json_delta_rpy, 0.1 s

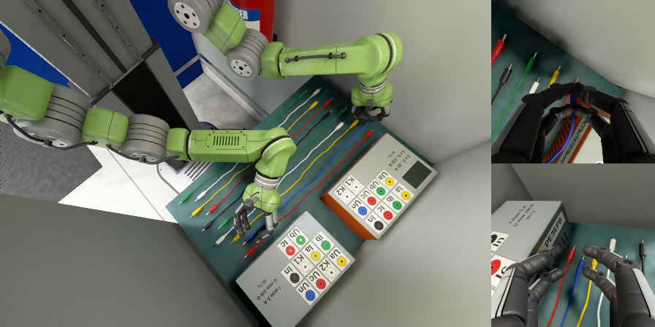R 518 -104 76, 31 -74 -59, -95 -24 -19, 28, tips 18 -22 147, 18 22 146, -18 22 146, -18 -22 146. L 564 384 111, 28 24 -93, 86 37 36, 0, tips 18 6 144, 18 -3 143, -18 -7 145, -18 9 145. Base. Camera 542 -99 746, -24 19 -95, 76 65 -6

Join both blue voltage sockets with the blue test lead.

{"right": {"position": {"x": 0.5, "y": -0.4, "z": -5.9}, "rotation": {"roll": -3.3, "pitch": 2.3, "yaw": 1.0}}, "left": {"position": {"x": -0.4, "y": 0.3, "z": -0.2}}}
